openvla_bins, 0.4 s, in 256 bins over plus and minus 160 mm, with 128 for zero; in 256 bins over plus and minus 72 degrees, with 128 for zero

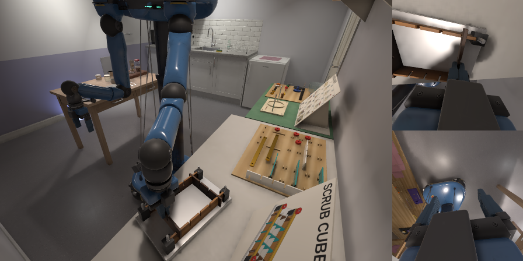R -621 -18 1002, -1 85 52, -90 -24 36, 94. L -99 246 547, -1 85 53, -73 36 -59, 5. Base. Camera 1400, 1 -85 -53

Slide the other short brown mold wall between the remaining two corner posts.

128 128 128 128 128 128 255 128 134 132 128 128 128 0 128 128 128
